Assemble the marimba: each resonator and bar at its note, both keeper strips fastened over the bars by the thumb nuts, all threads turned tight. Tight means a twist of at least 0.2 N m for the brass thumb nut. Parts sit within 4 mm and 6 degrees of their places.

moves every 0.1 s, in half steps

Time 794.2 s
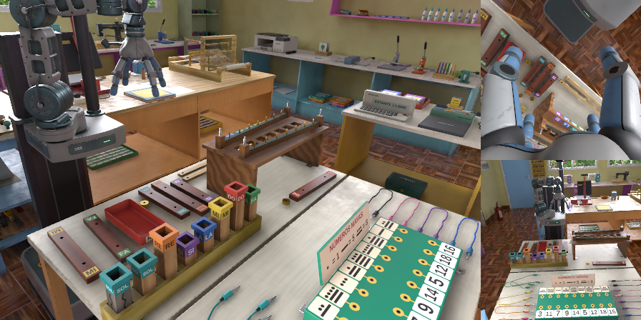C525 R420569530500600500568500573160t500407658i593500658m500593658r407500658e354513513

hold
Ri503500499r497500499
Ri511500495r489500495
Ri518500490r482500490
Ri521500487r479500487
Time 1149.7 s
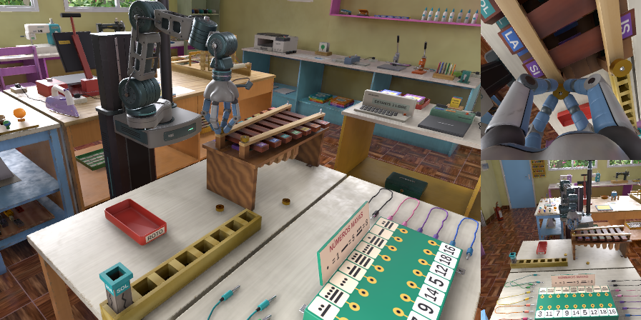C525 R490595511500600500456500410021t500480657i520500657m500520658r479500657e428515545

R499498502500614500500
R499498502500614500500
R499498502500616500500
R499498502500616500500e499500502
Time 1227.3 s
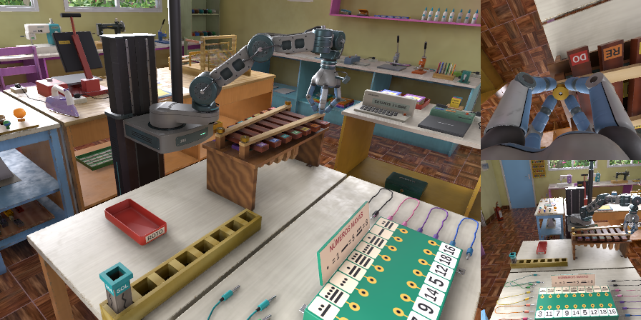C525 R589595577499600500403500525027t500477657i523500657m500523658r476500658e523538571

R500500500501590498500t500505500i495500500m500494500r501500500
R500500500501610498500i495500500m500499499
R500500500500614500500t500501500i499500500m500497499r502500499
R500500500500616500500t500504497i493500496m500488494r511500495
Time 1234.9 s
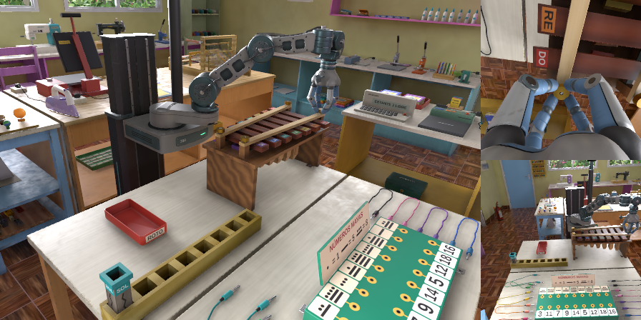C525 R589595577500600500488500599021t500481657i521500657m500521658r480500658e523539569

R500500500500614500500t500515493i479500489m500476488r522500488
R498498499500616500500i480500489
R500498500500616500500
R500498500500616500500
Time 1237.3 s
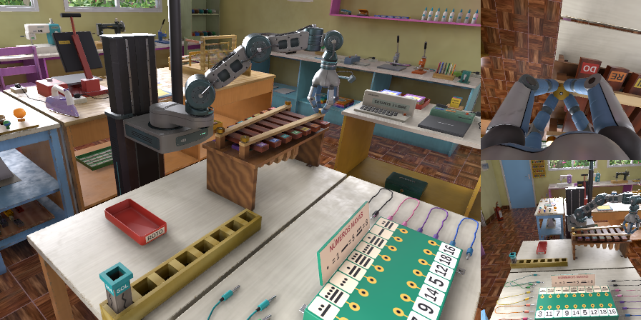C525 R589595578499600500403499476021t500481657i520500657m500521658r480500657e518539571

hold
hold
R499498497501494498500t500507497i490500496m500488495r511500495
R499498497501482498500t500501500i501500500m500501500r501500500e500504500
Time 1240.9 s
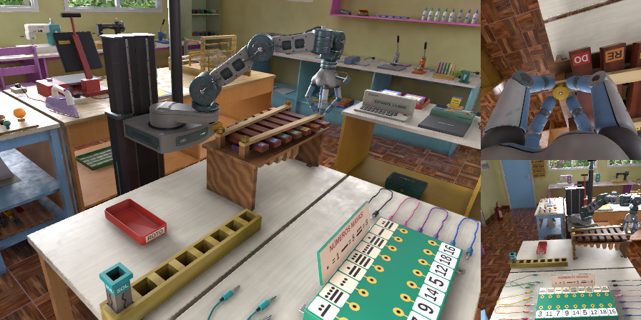C525 R589595577499600500401499515035t500473657i527500657m500527657r472500657e523538571

hold
R500500500500504500500t500504500i496500500m500495500r505500500
R500500500500516500500
R500500500500554500500t500504500i496500500m500495500r505500500
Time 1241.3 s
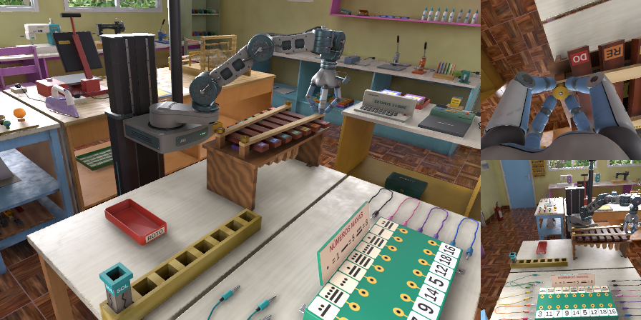C525 R589595577499600500403499524028t500476657i524500657m500523657r476500657e523538571

R500500500500592500500t500504500i496500500m500495500r505500500
R498500499498610499500t500504500i496500500m500495500r505500500
R498500499498614499500t500504500i498500500m500500499r501500500
R501500498500616500500t500504498i493500497m500492496r508500496
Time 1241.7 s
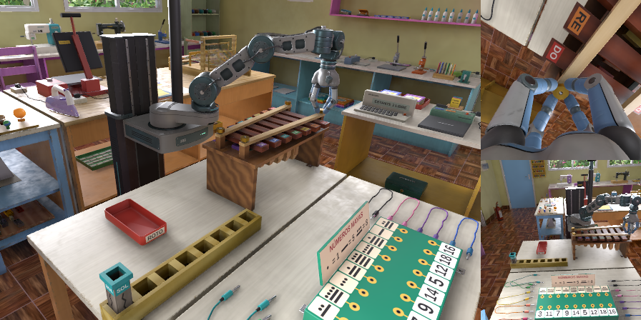C525 R589595577500600500449500586024t500479658i522500658m500522658r478500658e523539570

R500500500502616501500t500509495i485500493m500483492r516500492e498498503
R500500500500616500500t500512493i479500489m500477488r522500488
R500500500500614500500i480500489
R498498499500614500500r520500489
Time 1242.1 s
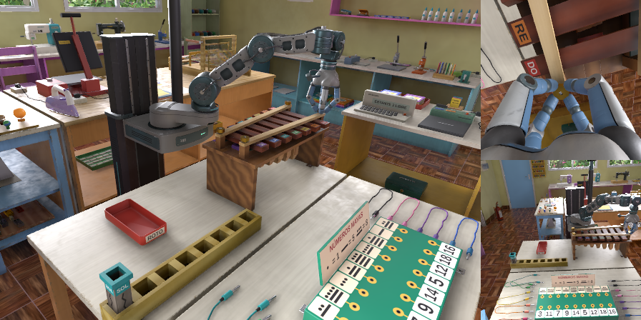C525 R589595577500600500529500596021t500480656i520500657m500520657r480500657e523539570

R498498499500616500500
R500498500500616500500e498502499
R500498500500614500500
R500498500500614500500
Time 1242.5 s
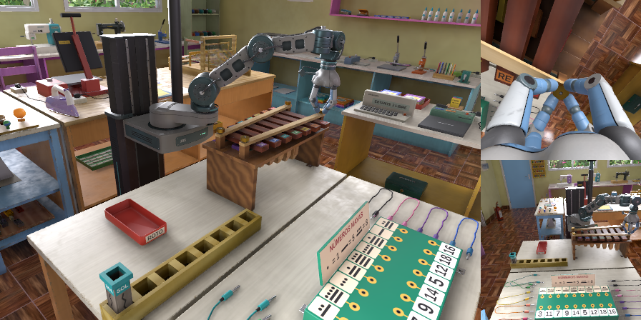C525 R589595577500600500590500543021t500480656i520500657m500520657r480500657e523538569

R498498499500614500500
R498498499501616498500
R500498500500616500500
R501498498500614500500
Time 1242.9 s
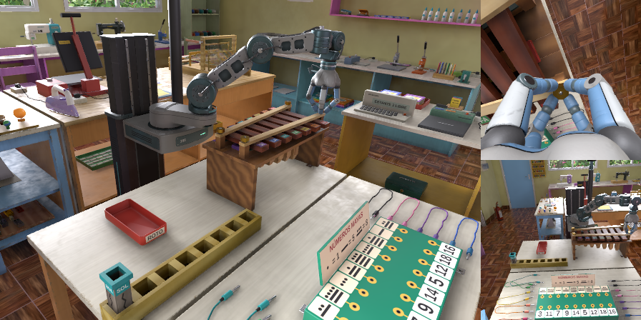C525 R589595577500600500592500461021t500480656i520500657m500520657r480500657e522539567

R500498500500614500500
R498498499501616498500
R500498500500616500500
R500498500500614500500
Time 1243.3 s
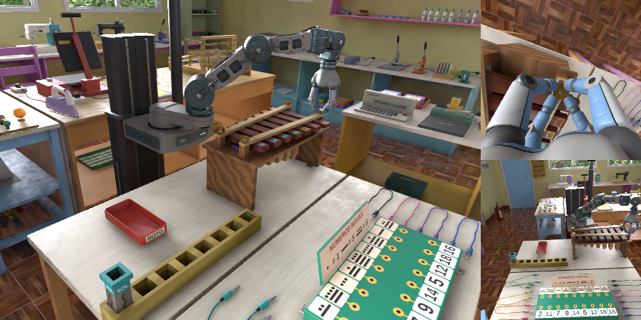C525 R589595577500600500533500406021t500480656i520500657m500520657r480500657e519538566

R500498500498614499500
R501496498498614499500
R501496498500614500500e501498503
R500496500500612500500
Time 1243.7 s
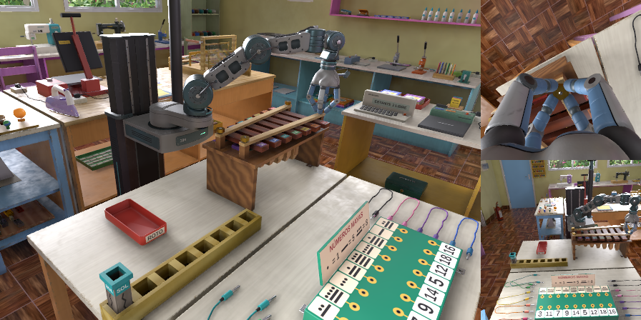C525 R589595577499600500453499412021t500480656i520500657m500520657r480500657e518540566

R501498498501610498500e493482522
R501496498499610497500
R501496498500608500500e508506533
R498498499500572500500
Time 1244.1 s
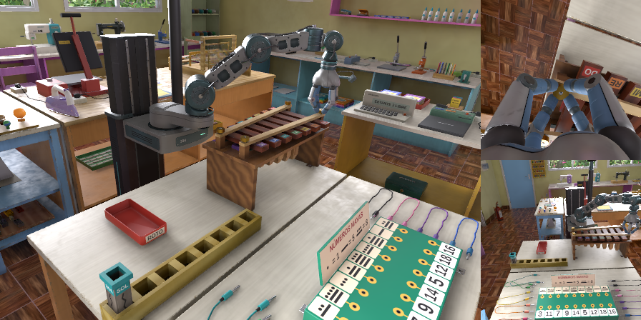C525 R589595577499600501405499470021t500480656i520500657m500520657r480500657e518539571

R498498499
R498496499498504499500
hold
hold
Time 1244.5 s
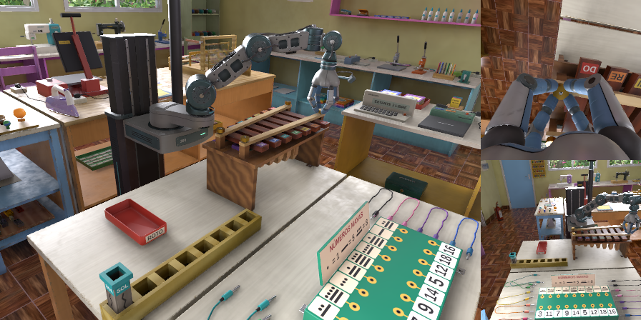C525 R589595577499600500403499476021t500480656i520500657m500520657r480500657e519539573

R498498499500494500500t500506498i489500495m500488495r512500495
R498498499500484500500t500501500i499500500m500499500r501500500
R500498500500446500500t500498500i502500500m500502500r498500500
R501500498500408500500t500496500i504500500m500504500r496500500
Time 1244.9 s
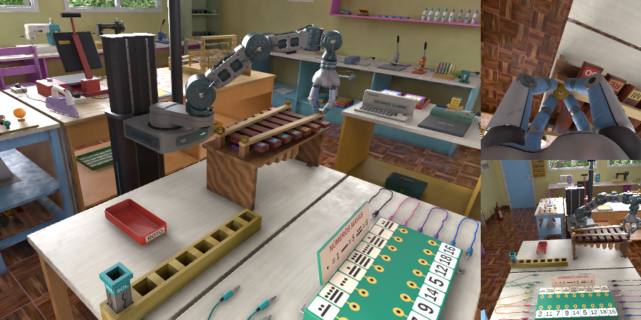C525 R589595577500600500413499451025t500478657i522500657m500522658r478500658e518538572

R498500499501390498500m500503499r497500499
R500498500501386498500e500520467
R501498498500386500500i502500500m500503500r498500500
R501498498500386500500t500499500i502500500r498500500
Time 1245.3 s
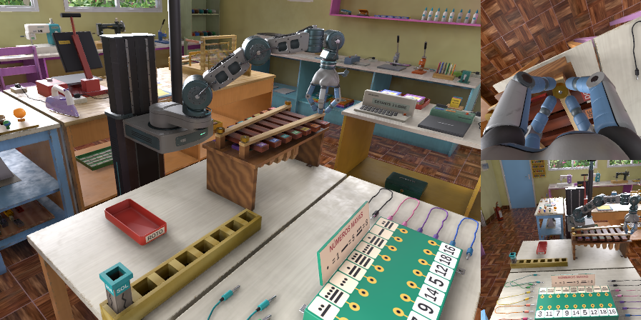C525 R589595577500600500477500403031t500475657i525500657m500526657r475500657e518540567

R500502500500386500500
R498502503500384500500t500499500
R498502499500386500500t500499500i501500500r499500500
R499502497502386501500
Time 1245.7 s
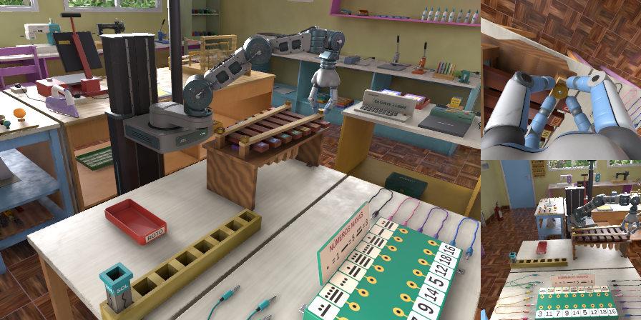C525 R589595577501600500557499418034t500474657i526500657m500527657r473500657e519540565

R497500501502386501500
R498500503500386500500
R499502497500386500500
R499502497499386502500
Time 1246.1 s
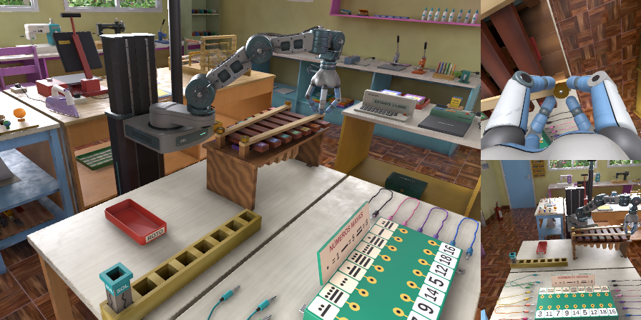C525 R589595577500600500599500487034t500474657i527500657m500527657r473500657e521539566

R499500502499386502500
R499500502500386500500
R501500498500386500500
R501500498500386500500
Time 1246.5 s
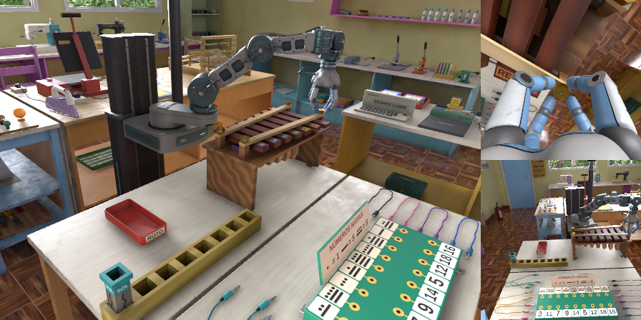C525 R589595577500600500576500565034t500474657i527500657m500527657r473500657e522539567

R499500502500386500500
R499498502500386500500
R499498497498386499500
R500500500498386499500
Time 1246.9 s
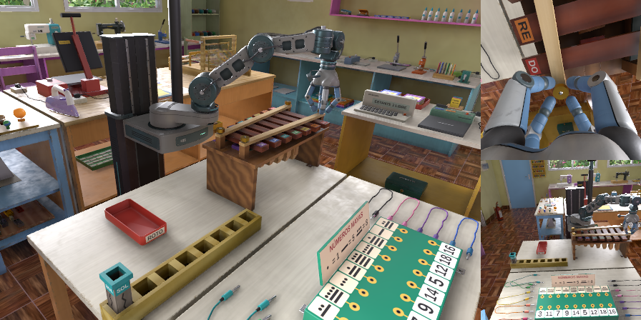C525 R588595577500600500503500600034t500474657i527500657m500527657r473500657e523538569

R501500498500386500500
R500500500500386500500
R499498502500386500500
R501500498500386500500
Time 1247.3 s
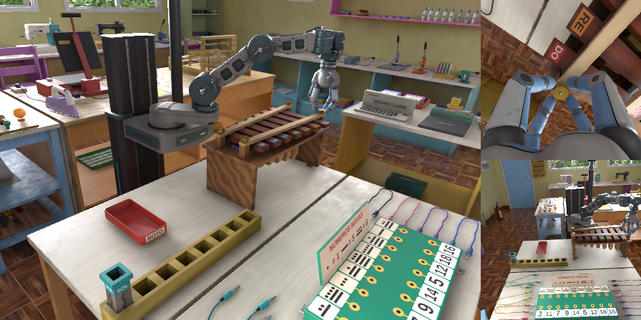C525 R588595577500600500428499570034t500474657i527500657m500527657r473500657e523538570

R500500500500384500500
R502498501498392499500
R501498498498432499500
R500500500500474500500
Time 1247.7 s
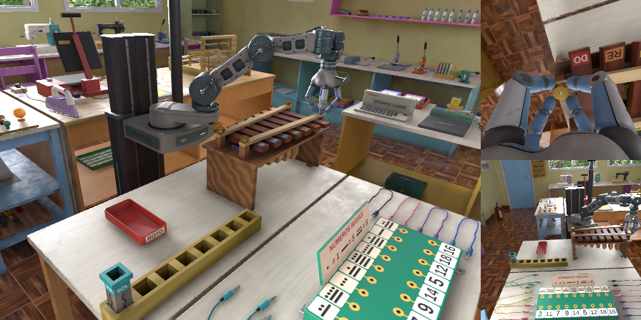C525 R589595577500600500401500515034t500474657i527500657m500527657r473500657e523539570

hold
R500498500
hold
hold
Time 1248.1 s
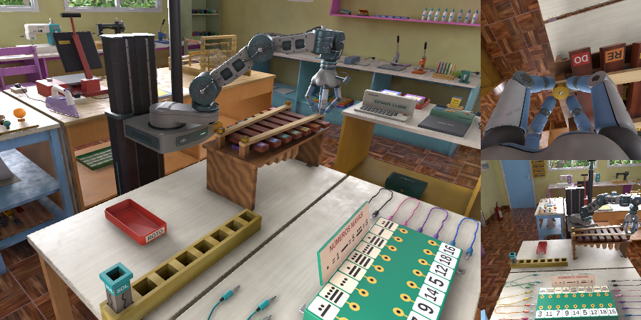C525 R589595577500600500401500515034t500474657i527500657m500527657r473500657e523538570

hold
R500500500500504500500t500504500i495500500m500495500r504500500
R500500500500516500500
R500500500500554500500t500504500m500495500r504500500
R500500500500592500500t500504500i495500500m500495500r504500500
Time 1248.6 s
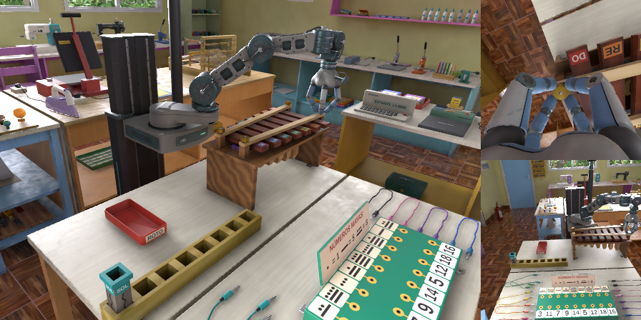C525 R589595577500600500405500532026t500477657i522500657m500522658r477500657e523538570

R500500500500610500500t500504500i495500500m500498500r504500500
R500500500500614500500t500499500i499500500m500498499r501500500
R500500500500616500500t500504498i492500496m500490495r508500496e502502501
R500500500500616500500t500510495i484500491m500482491r516500492
